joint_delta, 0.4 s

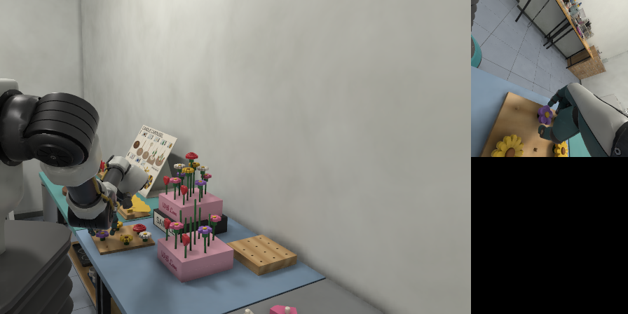R joints 43 -7 58 34 -91 -99, 587 -63 38, 25 5 -97, -20 98 0, 27, tips 15 18 125, 15 76 126, 6 44 75, -10 41 66, -21 39 60. Torso joints 362. Base. Camera -632 -452 587, 98 -3 -22, -2 -100 5

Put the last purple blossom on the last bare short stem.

R499500495500505496481t500504499i500494499m499500500r500500499l500500500
